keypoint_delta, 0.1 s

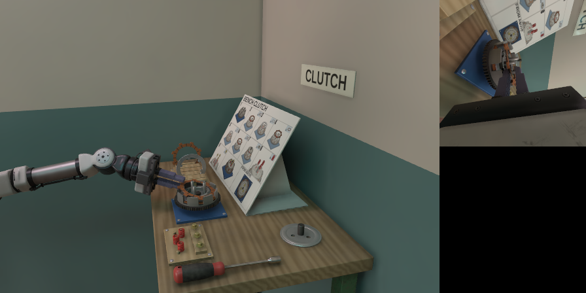R -120 384 854, 96 25 -16, 25 -97 -4, 12. Base. Camera 464, -1 31 95, 100 2 0

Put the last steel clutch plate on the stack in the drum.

R496499501500500499500500499 B500500500
